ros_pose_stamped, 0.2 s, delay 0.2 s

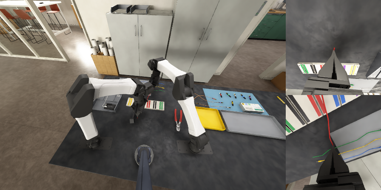R 473 -50 57, 13 6 -99, 32 94 9, 0. L 221 50 61, 1 -5 -100, 33 94 -4, 0. Camera -83 3 641, 64 3 -76, 4 -100 0
right_pose: {position: {x: 0.4729, y: -0.0498, z: 0.0572}, orientation: {x: 0.164, y: 0.984, z: 0.038, w: 0.059}}
right_gripper: {position: 0.0000}
left_pose: {position: {x: 0.2214, y: 0.0496, z: 0.0614}, orientation: {x: 0.169, y: 0.985, z: -0.023, w: 0.010}}
left_gripper: {position: 0.0000}

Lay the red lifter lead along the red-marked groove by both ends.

right_pose: {position: {x: 0.4689, y: -0.0392, z: 0.0407}, orientation: {x: 0.065, y: 0.995, z: 0.046, w: 0.059}}
left_pose: {position: {x: 0.2003, y: -0.0002, z: 0.0382}, orientation: {x: 0.064, y: 0.998, z: -0.022, w: 0.016}}
